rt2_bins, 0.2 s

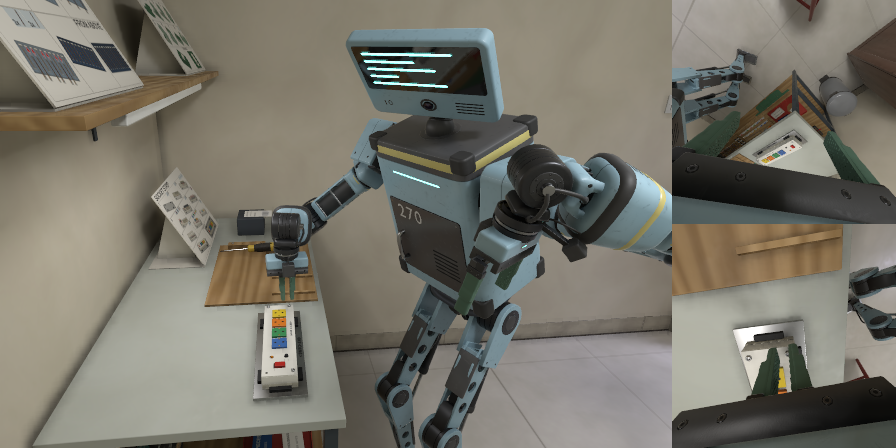R 400 -205 78, 1 0 -100, -95 33 -1, 14. L 341 402 362, 5 -25 -97, 98 18 0, 110. Base. Camera 881 819 715, -50 -79 -35, -85 52 2

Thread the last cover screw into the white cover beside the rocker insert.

0 126 95 130 128 128 191 223 128 128 128 128 128 128 0 128 128 128
